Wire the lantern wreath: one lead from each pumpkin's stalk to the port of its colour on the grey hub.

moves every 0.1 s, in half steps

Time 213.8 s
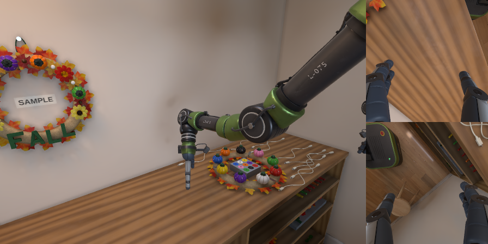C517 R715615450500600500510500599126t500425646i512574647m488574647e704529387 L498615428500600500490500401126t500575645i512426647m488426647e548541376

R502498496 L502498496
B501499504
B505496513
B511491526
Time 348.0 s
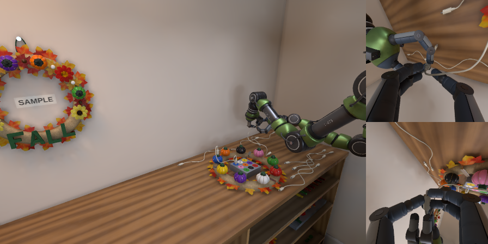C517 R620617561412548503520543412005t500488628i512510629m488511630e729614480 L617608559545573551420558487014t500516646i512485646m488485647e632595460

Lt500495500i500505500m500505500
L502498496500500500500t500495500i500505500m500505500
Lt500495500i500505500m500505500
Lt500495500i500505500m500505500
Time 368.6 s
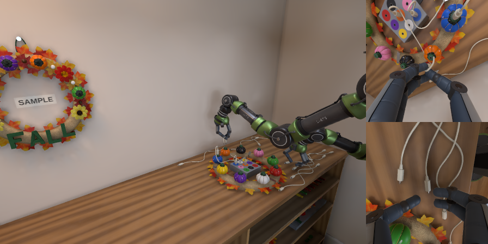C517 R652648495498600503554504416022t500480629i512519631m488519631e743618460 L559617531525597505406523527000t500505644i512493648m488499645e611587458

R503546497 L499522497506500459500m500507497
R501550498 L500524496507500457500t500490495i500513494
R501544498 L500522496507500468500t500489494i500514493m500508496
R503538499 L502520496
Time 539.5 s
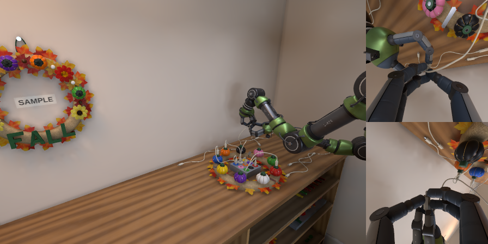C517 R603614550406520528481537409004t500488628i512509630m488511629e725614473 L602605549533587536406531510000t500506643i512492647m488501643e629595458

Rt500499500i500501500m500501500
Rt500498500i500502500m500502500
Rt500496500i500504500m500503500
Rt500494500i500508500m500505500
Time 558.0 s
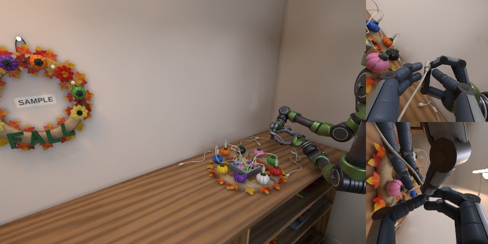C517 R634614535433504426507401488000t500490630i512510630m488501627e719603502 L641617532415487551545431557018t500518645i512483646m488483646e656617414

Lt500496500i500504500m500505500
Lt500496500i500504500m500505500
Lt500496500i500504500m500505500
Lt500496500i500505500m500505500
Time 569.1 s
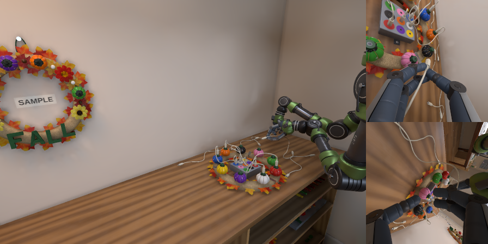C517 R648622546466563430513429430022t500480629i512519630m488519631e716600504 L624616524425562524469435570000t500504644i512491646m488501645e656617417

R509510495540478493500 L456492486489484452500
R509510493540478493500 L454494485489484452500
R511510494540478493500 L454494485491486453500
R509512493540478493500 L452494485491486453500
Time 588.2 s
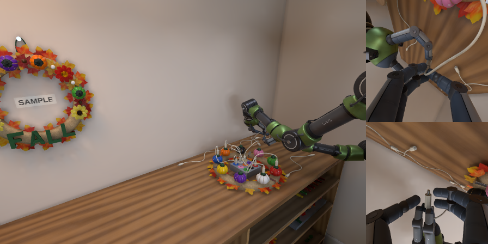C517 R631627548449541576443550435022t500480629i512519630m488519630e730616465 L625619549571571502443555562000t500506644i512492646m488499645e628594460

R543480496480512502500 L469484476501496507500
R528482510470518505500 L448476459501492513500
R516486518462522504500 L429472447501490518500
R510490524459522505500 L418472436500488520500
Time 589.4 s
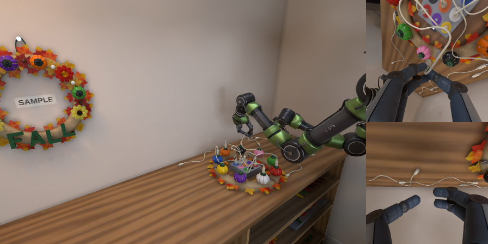C517 R637624556466577555420507440022t500480629i512519630m488519630e713610478 L591610522546588511420536548000t500506644i512492646m488500644e621600446

R501498533456524506500 L406484418491484522500t500479487i500520490m500514492
R501498535456524506500 L406486418490484520500t500478486i500521489m500514492
R500498537455524503500 L406490418490486518500
R500502541456520508500 L406492418489486517500
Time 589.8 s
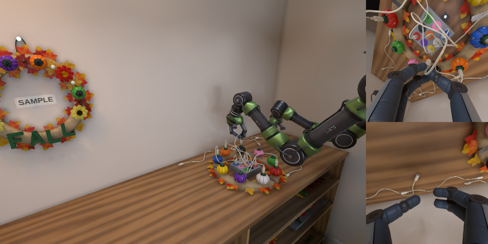C517 R637624562470588537412490453022t500480629i512519630m488519630e705603488 L574608507534593510412528538000t500506644i512492646m488501644e617601442

R499506549456516512500 L406496418489486515500
R499512556457514515500 L407500420489486515500
R496516561455514514500 L409504421490488513500
R498522558456514508500 L412512425492492510500
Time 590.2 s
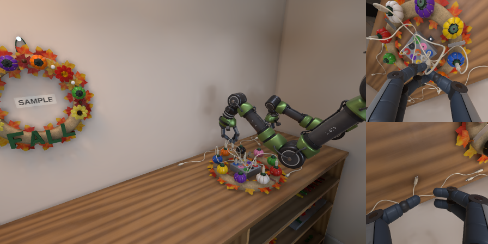C517 R636626570467593518410475465022t500480629i512519630m488519630e701595499 L559608495526596507407523530000t500506644i512492646m488501644e612601438

R497528549459514500500 L418522427495494507500
R498532536464514494500 L428534438
R499532523468514489500 L445548449
R501526513477510488500 L463546465
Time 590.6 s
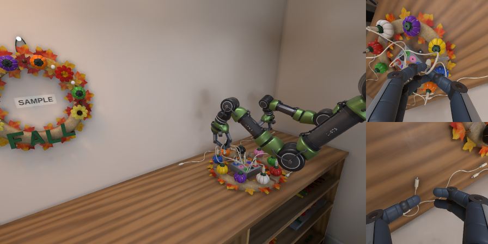C517 R635631576470595500407470478022t500480629i512519630m488519630e696584511 L546613485524597506406521527000t500506644i512492646m488501644e609601433

R504516506 L482534480
hold
L501504498499500502500
hold
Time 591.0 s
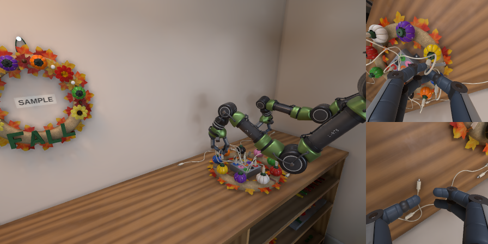C517 R635633577473596495405473482022t500480629i512519630m488519630e694579514 L544617482524597506406521527000t500506644i512492646m488501644e609602431

hold
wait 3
L504496500
hold
hold
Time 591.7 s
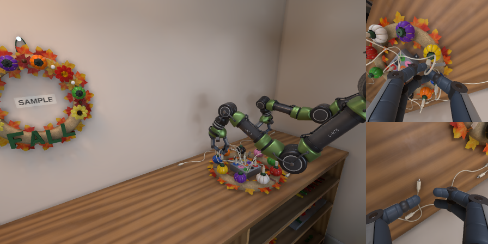C517 R635634577473596495405473482022t500480629i512519630m488519630e694579514 L544617482523597506406521527000t500506644i512492646m488501644e609602431

hold
L505510498509500504500
L508522497516500509500
L507528494516500509500
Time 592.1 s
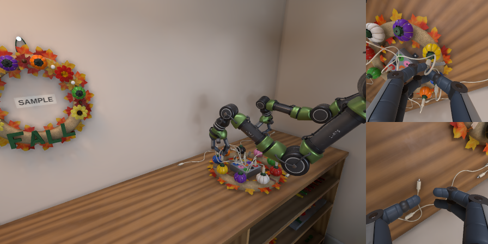C517 R635634577473596495405473482022t500480629i512519630m488519630e694579514 L544619482521597510406517528000t500506644i512492646m488501644e611603430

L506526496
L503522497
L503520499
L503514499
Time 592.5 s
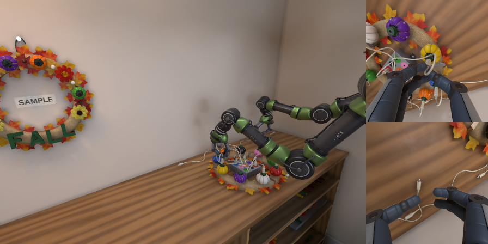C517 R635634577473596495405473482022t500480629i512519630m488519630e694579514 L544623482519597513405515528000t500505644i512492646m488501644e614606427

hold
hold
L503502499
hold
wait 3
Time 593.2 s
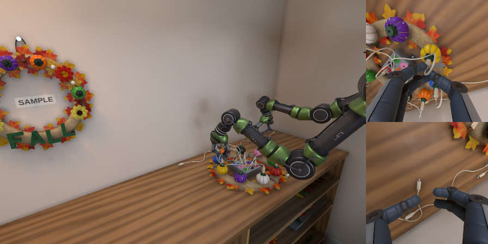C517 R635634577473596495405473482022t500480629i512519630m488519630e694579514 L544624482519597513405515528000t500505643i512491646m488501644e615606427

L503508499
L503518499502500501500
L503526499
L503532499
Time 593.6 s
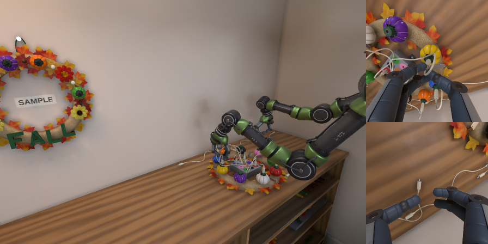C517 R635633577473596495405473482022t500480629i512519630m488519630e694579514 L545625482519597514405514528000t500505643i512491646m488501644e615606426

L503528499
hold
R498500499 L503514499
L503504499
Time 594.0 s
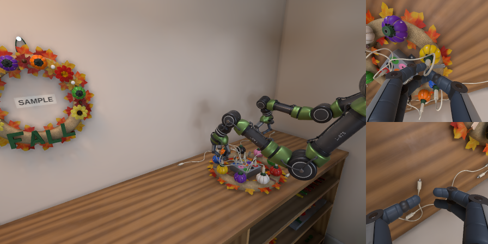C517 R636633577473596495405473482022t500480629i512519630m488519630e694578514 L545625482518597514405514528000t500505643i512490646m488501644e615606426

L503498499
L503494499
hold
hold
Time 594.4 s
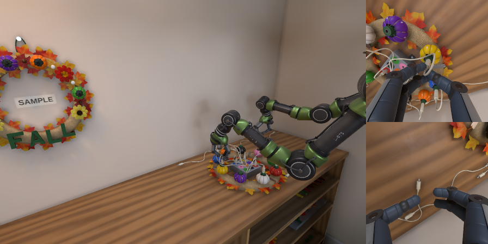C517 R635634577473596495405473482022t500480629i512519630m488519630e694579514 L544625482519597513405515528000t500505643i512491646m488501644e615606426

L503494497
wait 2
L503496499
Rt500499500i500501500m500501500 Lt500479488i500522490
R504492500 Lt500488492i500514493m500505496
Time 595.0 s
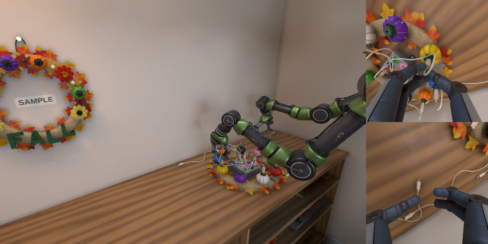C517 R635634577473596495405473482023t500479629i512519630m488519630e694579514 L545625482519597514405514528000t500505643i512491646m488501644e615607426

R505486498503500503500 Lt500505499i500498498m500488501
R503484499505498504500 Lt500517502i500487500m500477503
R503486497506496507500 L504492502t500520503i500485501m500478503
R503486499508496508500 L511468505i500487501
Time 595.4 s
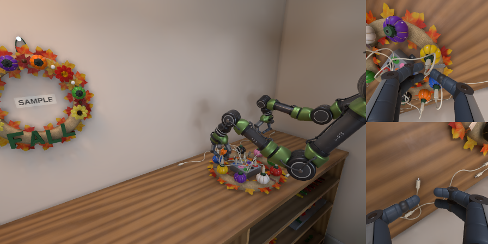C517 R635632577472596497406471481024t500479629i512520630m488520630e695580513 L545624482519597514405514528018t500518645i512482646m488484646e615606426

R503488497508496508500 L522442514t500507501i500494501
R504492500507498505500 L547424528t500501500i500499500
R504496500 L571422543501500498500
R504504500498500499500 L594428556504498495500
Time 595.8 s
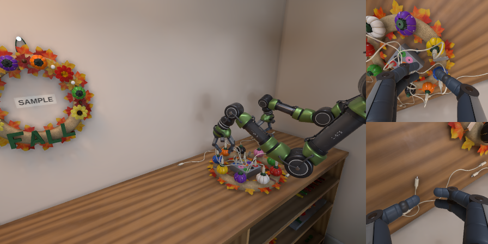C517 R635630577469595500407469479024t500479629i512520630m488520630e696583512 L550615486519597514405514528031t500524645i512477647m488477647e615605430

R503508499495502496500 L607438566509496493500
R503508499493504495500 L615448572513494490500
R503508499492504494500 L621458574516494487500
R503508499493504495500 L625466576520494484500
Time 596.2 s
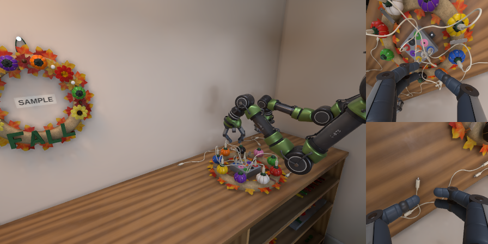C517 R635632577471596498406471480024t500479629i512520630m488520630e695581513 L564607495521596519405516527030t500524645i512477647m488477647e619605434

R503510499493502495500 L626472578521492481500
L627478579522492479500
R503504499 L627482579520492478500
L627486579519492475500
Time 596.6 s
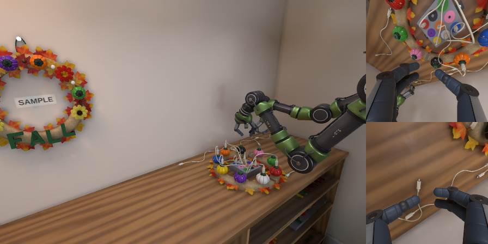C517 R635633577473596495405472483024t500479629i512520630m488520630e694579514 L586603510530590532406523525030t500524645i512477647m488477647e625606437

L627488579519490475500
L627490579518490473500
L627492579519490471500
L626496578517490470500
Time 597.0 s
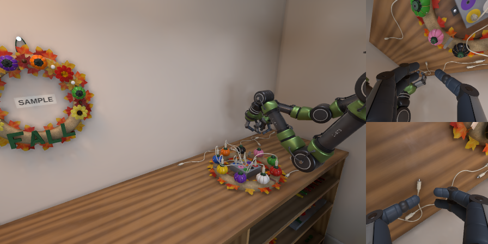C517 R635633577473596495405472483024t500479629i512520630m488520630e694579514 L606601523540581542409533523030t500524645i512477647m488477647e631607439

L624498577515490469500
L619500573513490469500
L611500568512492470500
L580500548508494480500
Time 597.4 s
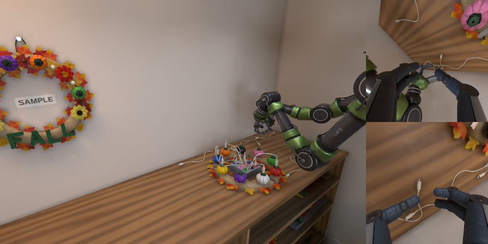C517 R635634577473596495405472483024t500479629i512520630m488520630e694579514 L625601536550570550414546521030t500524645i512477647m488477647e637608441

L546500525
hold
hold
hold
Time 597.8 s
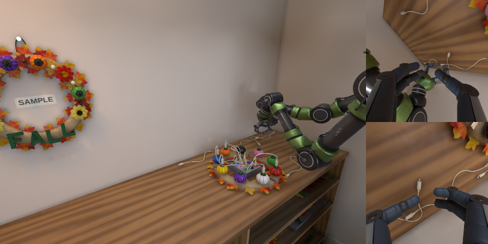C517 R635634577473596495405472483024t500479629i512520630m488520630e694579514 L630601539553567553416550521030t500524645i512477647m488477647e639608442

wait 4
L499500497
hold
hold
hold
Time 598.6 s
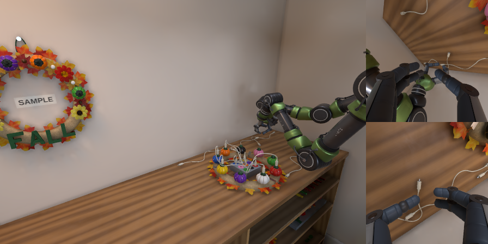C517 R635634577473596495405472483024t500479629i512520630m488520630e694579514 L630601539553567553416550521030t500524645i512477647m488477647e639608442

hold
R502502496 L503502499
R502516496e499514502 L503516499e499516502
R502536496e499532502 L503534499e499534502
R501552498e498546504 L501552498e500550500
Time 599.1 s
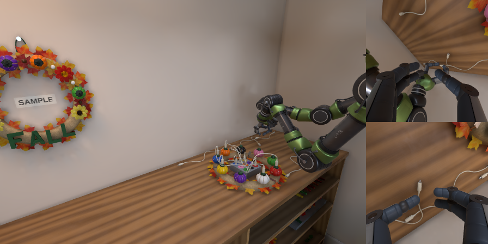C517 R635637577473596495405472483024t500479629i512520630m488520630e694581514 L630604539553567553416550521030t500524645i512477647m488477647e639610441

R501558498e498552504 L501560498e498556499
R501554498e498552504 L501556498e497556501
R503540499e498544504 L501542498e498546506
hold
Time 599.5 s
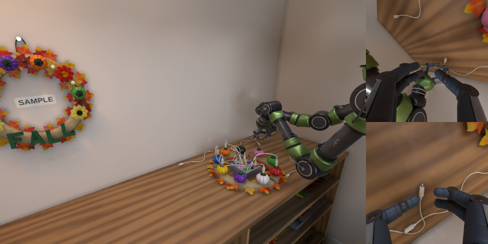C517 R635645577473596495405472483024t500479629i512520630m488520630e694589514 L630612539553567552416550521030t500524645i512477647m488477647e639618441

hold
hold
hold
R499518497500502500500
R496536498
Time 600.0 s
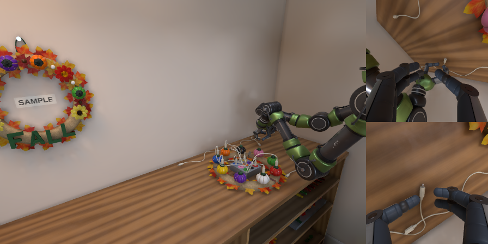C517 R635646577473596495405472483024t500479629i512520630m488520630e694591515 L630613539553567553416550521030t500524645i512477647m488477647e638620442

R496548498
R498550499502502501500
R500546500
R501538498
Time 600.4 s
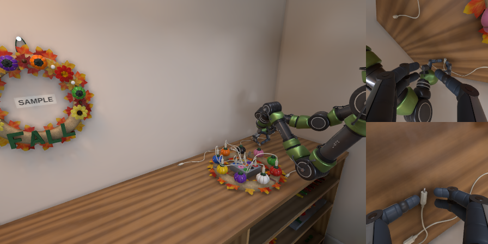C517 R635654578473596495405472484024t500479629i512520630m488520630e693590515 L630613539553567553416550521030t500524645i512477647m488477647e639620442

R501526498
hold
Rt500499502
hold
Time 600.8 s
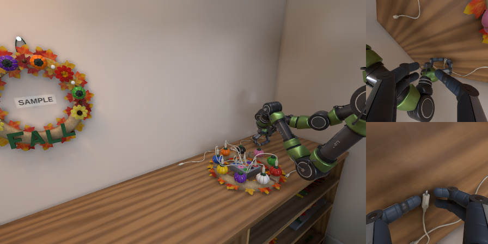C517 R635656578473596496405473484022t500481627i512520630m488520630e693589515 L630613539553567553416550521030t500524645i512477647m488477647e639620442

Rt500497503
Rt500496504
Rt500501503i500496500m500496500 L501498498
Rt500502502i500495500m500495500
Rt500503502i500495500m500495500
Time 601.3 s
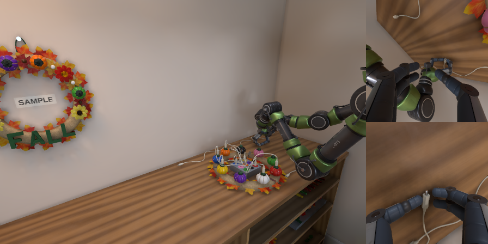C517 R635656578473596496405473484017t500484628i512517630m488518631e693589515 L630613539553567553416550521030t500524645i512477647m488477647e638620442

Rt500503502i500495500m500495500
Rt500502502i500495500m500495500
R502504496t500502502i500495500m500495500
Rt500503502i500498500m500495500
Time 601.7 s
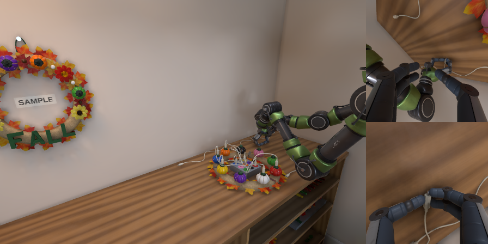C517 R634657578473596496405472484006t500489628i512512631m488512631e693589515 L630613539553567553416550521030t500524645i512477647m488477647e638620442

Rt500500501i500499499m500499499
Rt500501499i500498498m500498498
Rt500500499i500497498
Rt500502500i500496499m500496499
hold
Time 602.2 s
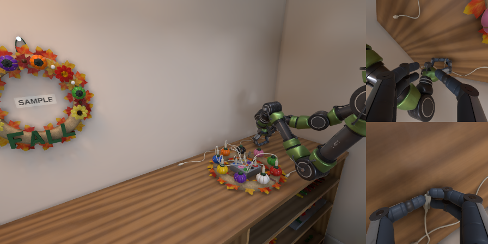C517 R634657578473596496405472484006t500489627i512512630m488512630e693589515 L630613539553567553416550521030t500524645i512477647m488477647e638620442

hold
hold
hold
hold
R501498498
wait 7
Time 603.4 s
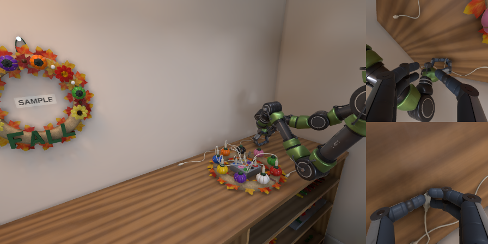C517 R634657578473596496405472484005t500489629i512511630m488511631e693589515 L630613539553567553416550521030t500524645i512477647m488477647e639620442

hold
Rt500501499i500499500m500499499
Rt500500499i500499500m500499500
Rt500498500i500502500m500502500
Rt500497500i500503500m500503500
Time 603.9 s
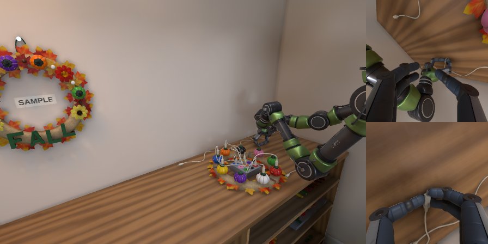C517 R634657578473596496405472484007t500488628i512512630m488512631e693589515 L630613539553567553416550521030t500524645i512477647m488477647e639620442

Rt500496501i500505500m500504500
Rt500492501i500507500m500507500
Rt500491502m500505500
R503498497t500491502
